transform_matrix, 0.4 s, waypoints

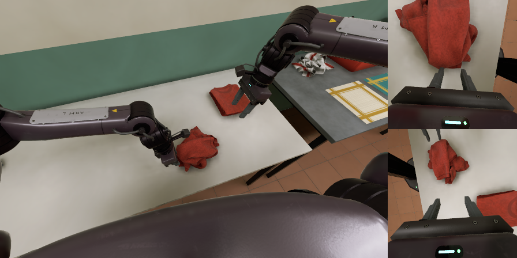R 461 -260 211, -3 30 -95, 100 6 -1, 60. L 377 12 55, 2 -21 -98, -100 -9 0, 41. Base. Head -11 56. Camera 125 -16 636, 54 -11 -83, -20 -98 0
right matrix: -0.052 0.998 -0.031 0.461 0.951 0.059 0.304 -0.260 0.305 -0.014 -0.952 0.211; gripper: 0.060
left matrix: 0.090 -0.996 0.020 0.377 -0.973 -0.092 -0.211 0.012 0.212 -0.001 -0.977 0.055; gripper: 0.041
base: 0.000 0.000 0.000
head: -0.200 0.979

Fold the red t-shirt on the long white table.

right matrix: -0.089 0.996 -0.031 0.462 0.940 0.094 0.328 -0.265 0.330 0.000 -0.944 0.211
left matrix: 0.098 -0.995 0.021 0.377 -0.973 -0.100 -0.209 0.000 0.211 0.000 -0.978 0.023
